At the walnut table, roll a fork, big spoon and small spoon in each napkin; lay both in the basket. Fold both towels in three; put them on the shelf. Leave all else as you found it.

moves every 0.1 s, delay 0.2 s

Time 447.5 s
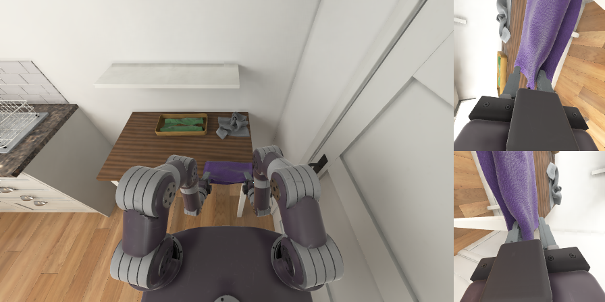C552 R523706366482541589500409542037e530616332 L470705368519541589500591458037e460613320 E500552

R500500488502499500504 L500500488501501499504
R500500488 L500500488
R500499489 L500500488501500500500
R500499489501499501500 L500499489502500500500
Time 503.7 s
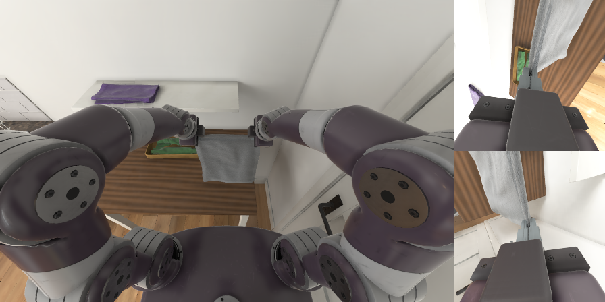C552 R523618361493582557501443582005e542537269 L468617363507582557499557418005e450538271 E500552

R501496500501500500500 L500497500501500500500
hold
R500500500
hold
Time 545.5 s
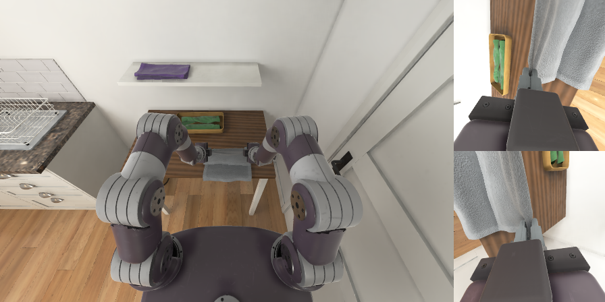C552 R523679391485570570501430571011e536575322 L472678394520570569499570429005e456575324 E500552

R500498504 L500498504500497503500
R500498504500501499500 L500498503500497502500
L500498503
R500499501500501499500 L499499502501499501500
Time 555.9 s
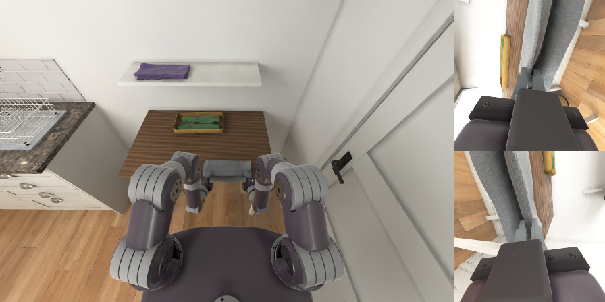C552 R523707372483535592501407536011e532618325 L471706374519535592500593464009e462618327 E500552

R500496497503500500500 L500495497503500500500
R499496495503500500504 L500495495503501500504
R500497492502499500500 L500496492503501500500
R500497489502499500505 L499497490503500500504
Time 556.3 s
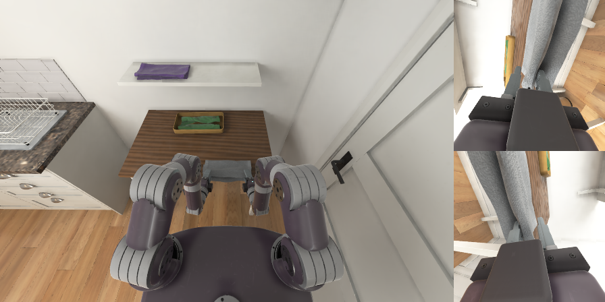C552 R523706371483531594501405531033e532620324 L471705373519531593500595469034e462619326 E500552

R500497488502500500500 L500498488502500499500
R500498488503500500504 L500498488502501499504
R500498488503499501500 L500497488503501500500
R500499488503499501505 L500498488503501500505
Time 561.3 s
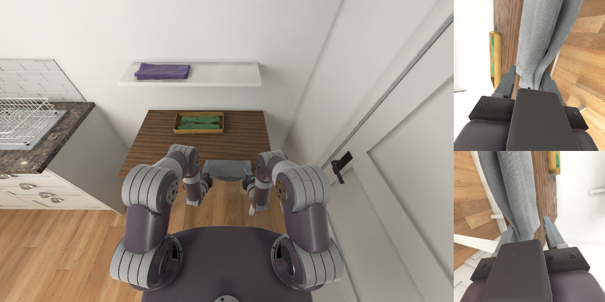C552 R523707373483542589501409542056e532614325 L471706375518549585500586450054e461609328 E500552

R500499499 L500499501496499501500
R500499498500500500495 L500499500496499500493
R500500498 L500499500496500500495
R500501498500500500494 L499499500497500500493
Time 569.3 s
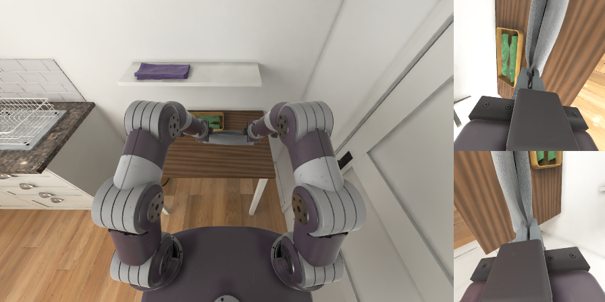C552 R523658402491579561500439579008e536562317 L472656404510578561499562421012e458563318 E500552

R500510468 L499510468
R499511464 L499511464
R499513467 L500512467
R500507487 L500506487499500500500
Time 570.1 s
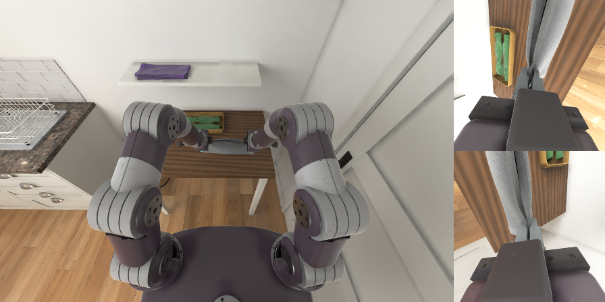C552 R523663393491578561500438579008e535562316 L472661396511578561499561421012e458562317 E500552

R500487522 L500487523
R500495504 L499495504
R500506482 L499506482
R500510470 L499510470
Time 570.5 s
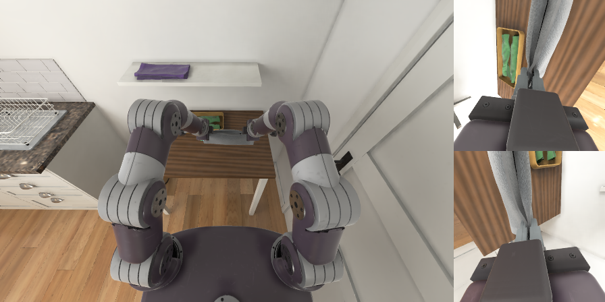C552 R523658403491579561500439579008e535563319 L472657406510578561499562421012e458563321 E500552

R500511468 L500511468
R499512469 L500512469
R499502480 L500502480
R500483496 L500482497
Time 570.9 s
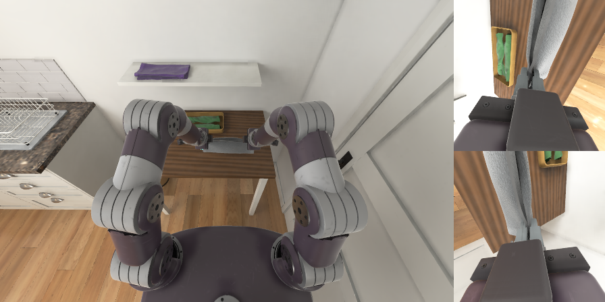C552 R523663392491578562500438579008e535561316 L471662394511578562500562422012e458561318 E500552

R501477505 L500477505
R501486503 L500486503
R500496500
hold
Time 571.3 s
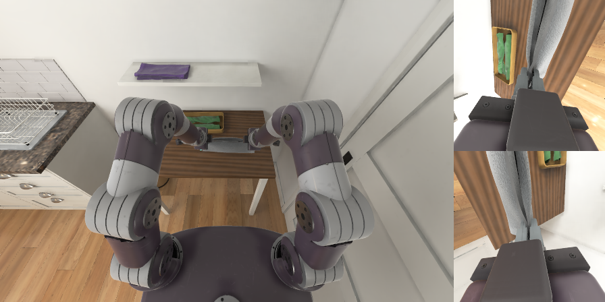C552 R523658390491578561500438579008e535558312 L471657392511578561499562421012e458558314 E500552

hold
hold
hold
R500498499
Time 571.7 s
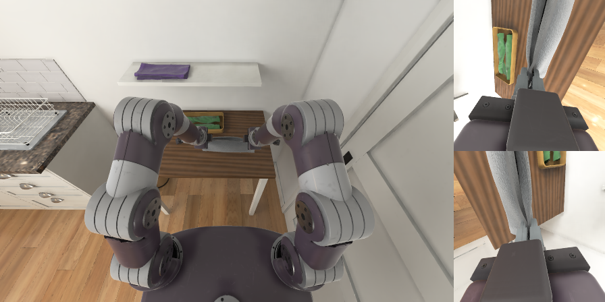C552 R523658390491578561500438579008e536557312 L471656392511578561499562421012e457557314 E500552

R500495499e500496501 L500495499e500497501
R500489499e500490501 L500489499e500491501
R500483498e500485501 L500483499e500484501
R500479498e500480500 L500479498e500480500
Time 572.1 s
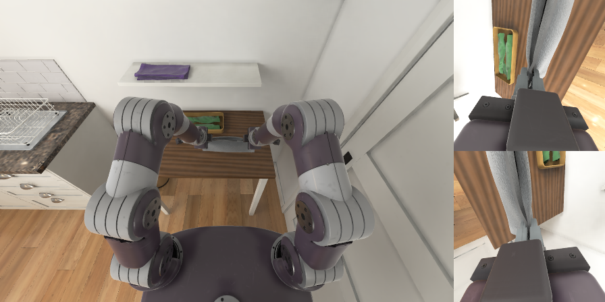C552 R523657390491578561500438579008e536558312 L471656392511578561499562421012e457558314 E500552

R500474499e500477499 L500474498e500477499
R500473499e500477498 L500473499e500476499
R500476499e500478500 L500476499e500479500
R500479499e500480501 L500479499e500481501
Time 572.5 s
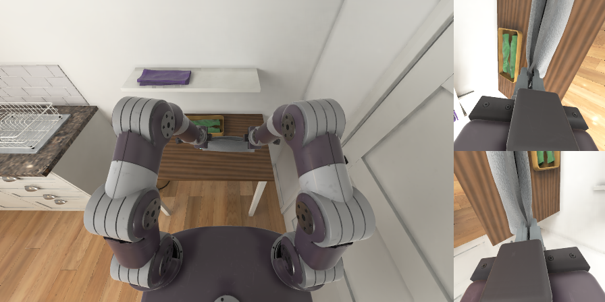C552 R523656390491578561500438579008e536558311 L471655392511578561499562421012e457558313 E500552

R500479499e500480501 L500479499e500480501
R500478499e500479501 L500479499e500480501
R500478498e500479501 L500478499e500480501
R500479498e500480501 L500478499e500480501
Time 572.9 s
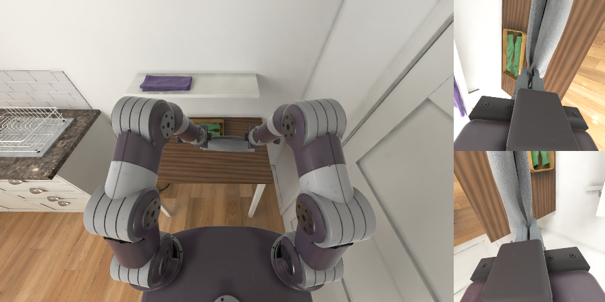C552 R523656390491578561500438579008e536558311 L472655392511578561499562421012e457558313 E500552

R500478499e500480500 L500477499e500479500
R500479499e500480501 L500478499e500480501
R500479499e500480501 L500479499e500480501
R500479498e500480501 L499479498e500480501
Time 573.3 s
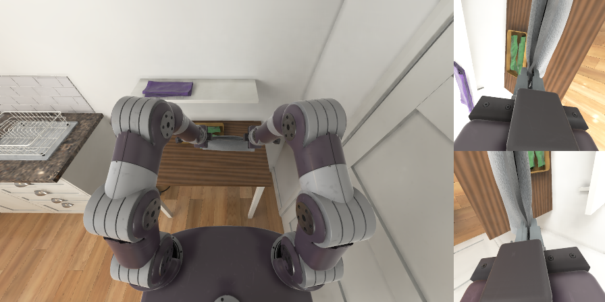C552 R523656390491578561500438579008e536557311 L472654392511578561499562421012e457557313 E500552

R500478498e500479501 L499479498e500480501
R500480498e500480502 L500480499e500481502
R500484499e500483504 L500483499e501483504
R500489499e500489504 L500489499e501488504
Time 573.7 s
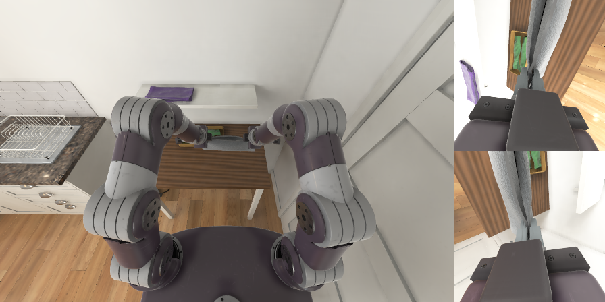C552 R523656390491578561500438579008e536557311 L471655392511578561499562421012e457558313 E500552

hold
hold
hold
hold
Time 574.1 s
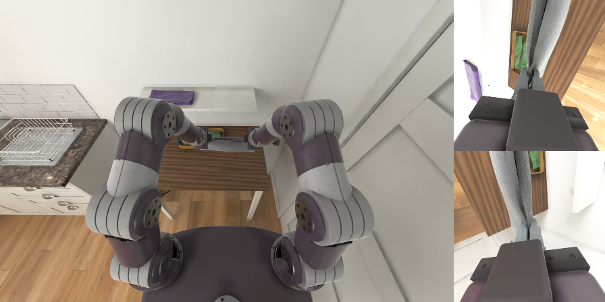C552 R523658390491579561500439579008e535557312 L471657392511578561499562421012e458557314 E500552

hold
hold
B505500500
B515501500
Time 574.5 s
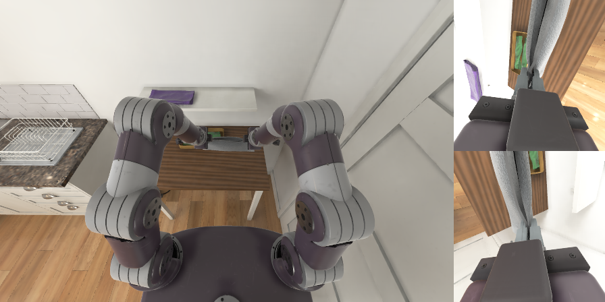C552 R523657390491578561500438579008e535557312 L471656392511578561499562421012e458557314 E500552

B526502500
B536503500
B545503500
B551503500
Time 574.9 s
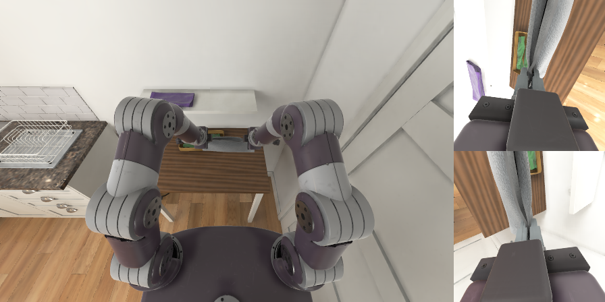C551 R523657391491578562500438578008e535557313 L471656394511578562499562422012e457557315 E500552

B554503501
R501499499 B554504501
B552504500
B548503500
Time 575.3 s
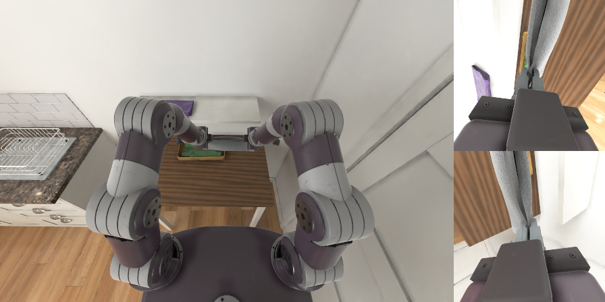C552 R523658390491579561500439579008e536557308 L471657392511579561499561421012e458557310 E500552

B541502500
B532502500
B522502500
B511501500
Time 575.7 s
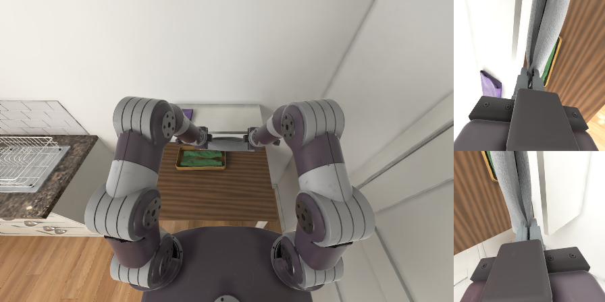C552 R523658389491579561500439579008e536557308 L472657391511578561499561421012e458557310 E500552

hold
hold
hold
hold
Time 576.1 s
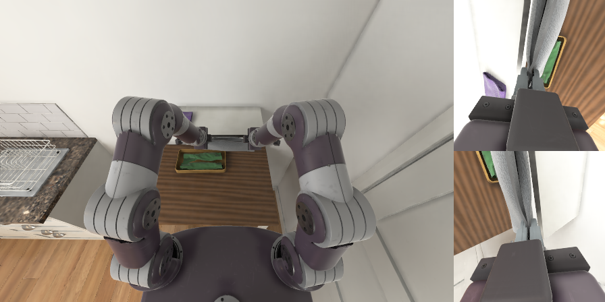C552 R523657389491578561500438579008e536557310 L471656391511578561499562421012e458557312 E500552

hold
hold
hold
hold
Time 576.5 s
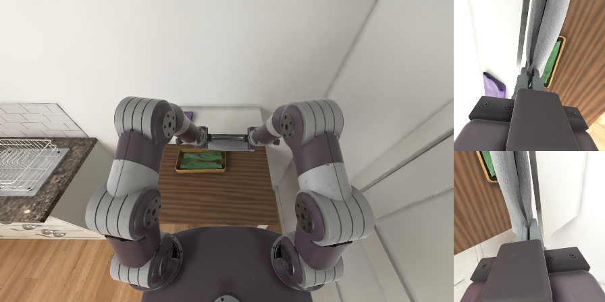C552 R523658390491579561500439579008e535557312 L471657393511578561499561421012e457557314 E500552

hold
L500499498
hold
L500499500
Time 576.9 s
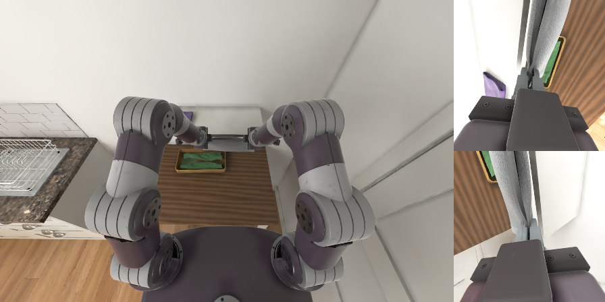C552 R523657390491578561500438579008e536557312 L471656392511578561499562421012e458557314 E500552

R500495500501500500500 L500494499502500500500
R500488498504500500500 L500488498504500500500
R500480496507499501500 L500480497507501499500
R500473496509499501500 L500473496510501499500
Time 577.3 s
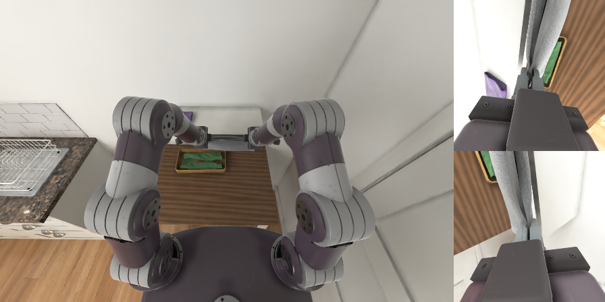C552 R523656390491578562500437578008e536557311 L472655392511577563499563422012e458557313 E500552

R500467499511499501500 L500467499511501499500
R500465503512499501500 L500465503512501499500
R500466510512499501500 L500466510512501499500
R500469515511500501500 L500468516511500499500
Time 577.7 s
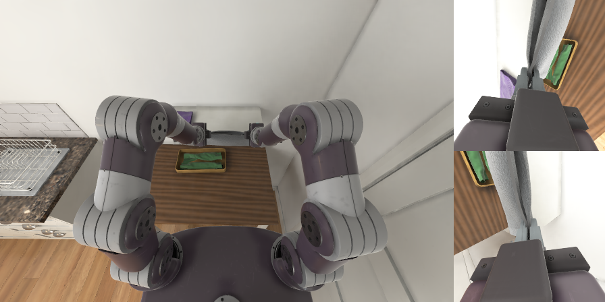C552 R523644390488567573500427568008e537552305 L471643393513567573499574432012e456552307 E500552

R500473521509500500500 L500473522509500500500
R500478525507500500500 L500479525507500500500
R500485529505500500500 L500485528505500500500
R501490531 L500490531503499500500
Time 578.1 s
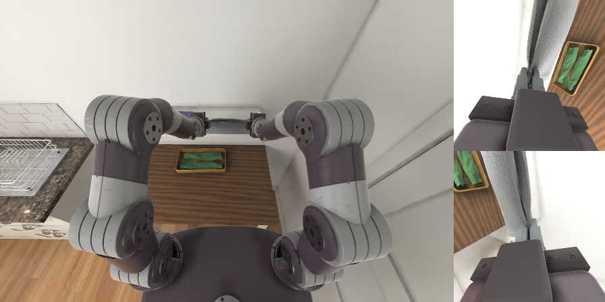C552 R523631400488555582501417556008e538550303 L472629402514555582499583445012e455550305 E500552

R501494533502501499500 L500495533
R501497533 L500497534
R500498534500501500500 L500498534500499501500
R501498534500501500500 L500499534
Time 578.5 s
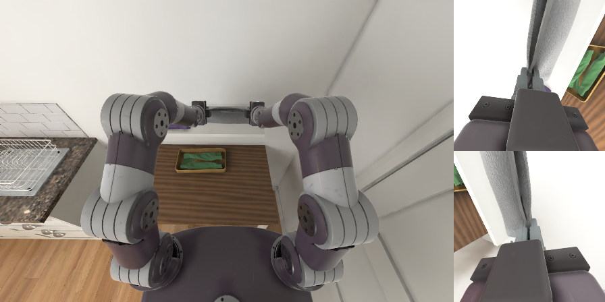C552 R523629412489554584500416554008e537553308 L472627415513553584500584446012e456553310 E500552

R501500534 L500500534
R501502533500501499500 L500502533500499500500
R501504533 L500506533
R501507532500501500500 L499508532500499501500
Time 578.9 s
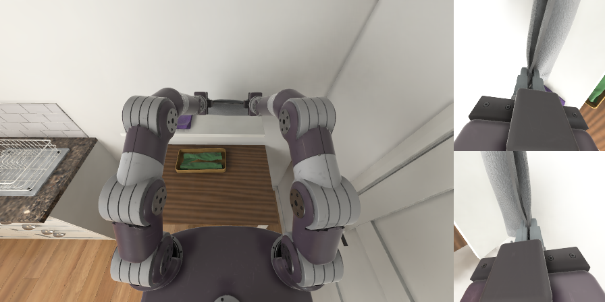C552 R523629428489555583500416555008e537561318 L472627430512554583499584446012e457561320 E500552

R501509530500501500500 L499509529
R501509526 L499509525500499500500
R501507518 L499507518
R501504510 L500505511500500500500
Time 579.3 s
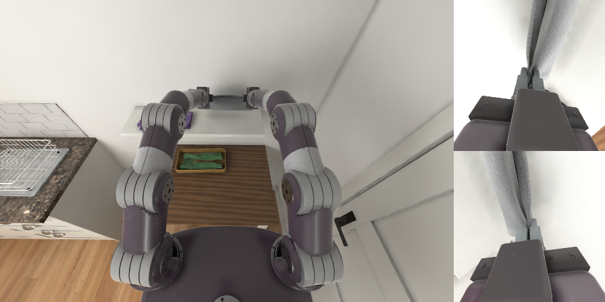C552 R524633442491556582500417556008e536572329 L472631444511555583499583445012e458573330 E500552

R501501503 L500502504
hold
hold
hold
